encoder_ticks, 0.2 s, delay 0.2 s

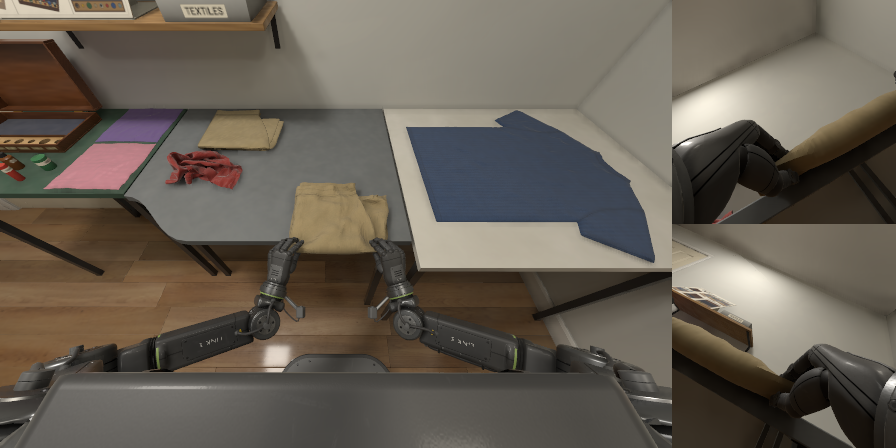R joints 11 45 -71 108 -99 -61 134, 427 -102 11, 88 34 -33, 35 0 94, 4, tips 13 30 105, 18 46 107, 8 47 107, -11 40 103, -24 40 92. L joints 11 45 -71 108 -98 -61 132, 428 100 11, 88 -33 -34, -36 0 -93, 4, tips 13 -29 104, 19 -46 107, 4 -46 106, -12 -45 104, -23 -40 92. Torso joints 615. Base. Head 0 54. Camera 122 0 536, 58 0 -81, 0 -100 0
2170,2561,1242,3276,919,1350,3571,4,13,30,105,18,46,107,8,47,107,-11,40,103,-24,40,92,2170,2558,1243,3280,928,1351,3554,4,13,-29,104,19,-46,107,4,-46,106,-12,-45,104,-23,-40,92,615,0,0,2048,2049,2667

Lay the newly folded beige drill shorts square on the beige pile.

2170,2596,1275,3379,1023,1400,3481,0,18,66,84,16,22,94,4,32,99,-9,35,100,-23,40,92,2171,2592,1274,3378,1025,1396,3481,0,17,-64,85,15,-22,96,4,-33,99,-10,-35,100,-23,-39,92,615,0,0,2048,2049,2667
